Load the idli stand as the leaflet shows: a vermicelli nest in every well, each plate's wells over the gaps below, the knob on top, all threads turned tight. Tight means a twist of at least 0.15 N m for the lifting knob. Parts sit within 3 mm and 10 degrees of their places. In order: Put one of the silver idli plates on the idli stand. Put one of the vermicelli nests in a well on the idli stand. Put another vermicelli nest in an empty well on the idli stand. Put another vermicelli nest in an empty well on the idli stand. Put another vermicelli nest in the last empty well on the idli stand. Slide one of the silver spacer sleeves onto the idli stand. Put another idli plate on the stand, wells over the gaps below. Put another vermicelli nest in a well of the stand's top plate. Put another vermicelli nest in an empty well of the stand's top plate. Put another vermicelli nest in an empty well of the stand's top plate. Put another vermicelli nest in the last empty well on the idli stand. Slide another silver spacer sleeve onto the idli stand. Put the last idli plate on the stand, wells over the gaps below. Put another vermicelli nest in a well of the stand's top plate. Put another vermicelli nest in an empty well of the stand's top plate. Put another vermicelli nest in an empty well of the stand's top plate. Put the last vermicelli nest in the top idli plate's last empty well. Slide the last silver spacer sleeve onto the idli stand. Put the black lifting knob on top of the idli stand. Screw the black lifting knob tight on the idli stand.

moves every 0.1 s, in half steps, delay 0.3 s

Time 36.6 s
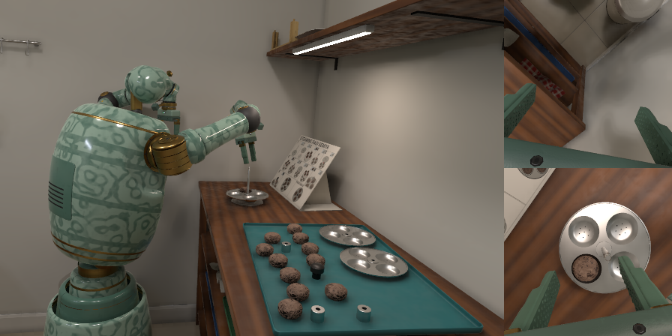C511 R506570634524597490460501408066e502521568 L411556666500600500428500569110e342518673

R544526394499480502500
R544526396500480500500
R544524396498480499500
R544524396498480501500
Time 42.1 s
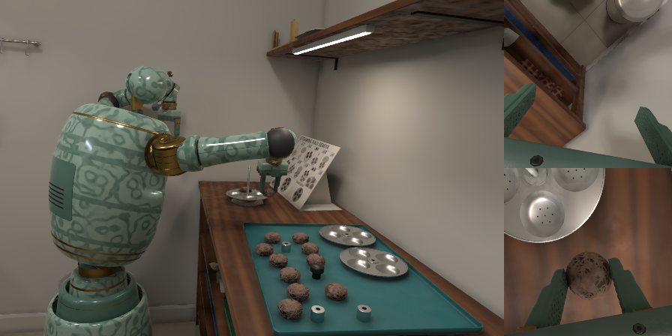C511 R523591605491597523593500537046e524533521 L411556666499600500428499569110e342518673

R489498528502476501500
hold
hold
hold
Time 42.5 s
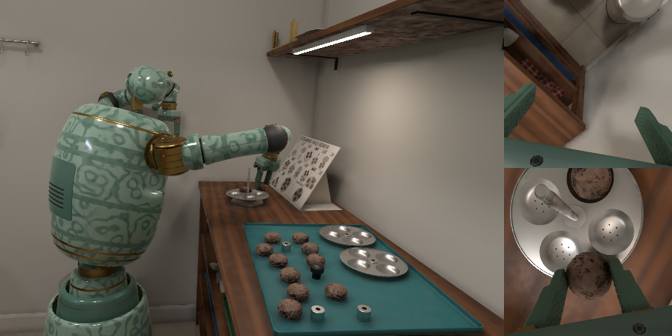C511 R517591622480597517566500575046e521532541 L411556666499600500428500569110e342518673

R499508518
R499516539
R500524550499502498500
R500526548
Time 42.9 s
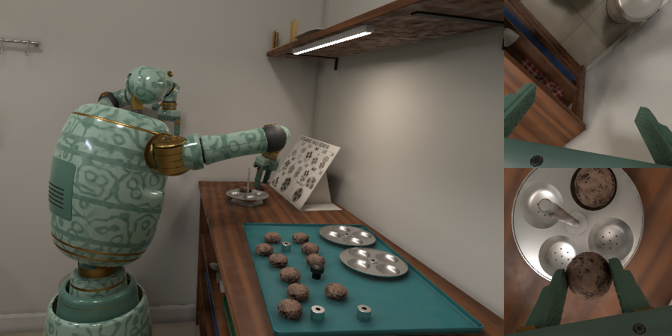C511 R517591623479596517563500578046e520533542 L411556666499600500428500569110e342518673

R498524533
R499524516
R501522504
R501522498500500500510
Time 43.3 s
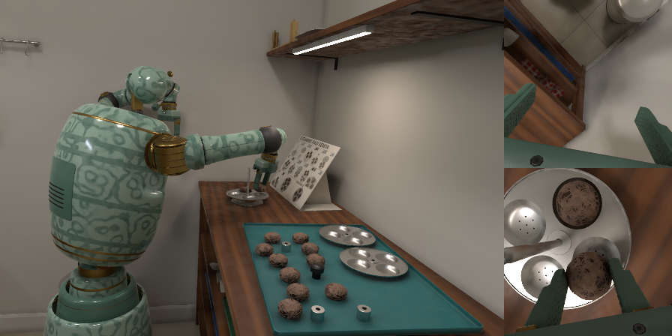C511 R517595632480597516563500577046e517536552 L411556666499600500428500569110e342518673

R499514498
hold
hold
hold
